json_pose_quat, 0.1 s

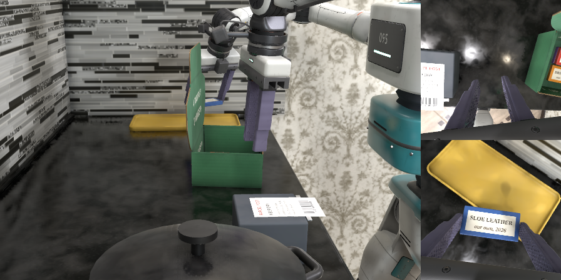R 524 -412 976, 22 -38 -90, -87 -49 -1, 103. L 435 170 1022, 7 -10 -99, 25 -96 11, 40. Base. Camera 539 1078 1291, -2 -96 -28, -100 2 0
{"right": {"position": [0.524, -0.412, 0.976], "rotation": [0.109, 0.841, -0.493, 0.195], "gripper": 0.103}, "left": {"position": [0.435, 0.170, 1.022], "rotation": [0.053, 0.990, 0.129, 0.030], "gripper": 0.040}, "base": [0.000, 0.000, 0.000]}

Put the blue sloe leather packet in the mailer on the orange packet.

{"right": {"position": [0.475, -0.366, 0.987], "rotation": [0.084, 0.899, -0.379, 0.204], "gripper": 0.102}, "left": {"rotation": [0.053, 0.990, 0.129, 0.031]}}
